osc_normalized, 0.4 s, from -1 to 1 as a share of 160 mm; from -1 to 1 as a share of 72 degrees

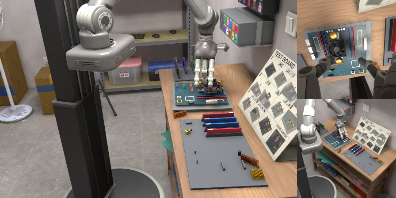R 464 249 126, 0 0 -100, 11 -99 0, 69, tips 0 -47 176, 30 125 157, 0 45 178, -30 120 161. Base. Camera 713 -1104 717, -33 83 -46, 94 34 -7

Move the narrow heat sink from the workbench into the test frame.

[-0.198, -0.473, -0.091, -0.001, 0.002, -0.301, 0.08, 0.000, 0.000, 0.000, 0.000, 0.000, 0.000, 0.000, 0.000, 0.000, 0.000, -0.011, 0.009, 0.000, 0.000, 0.000]
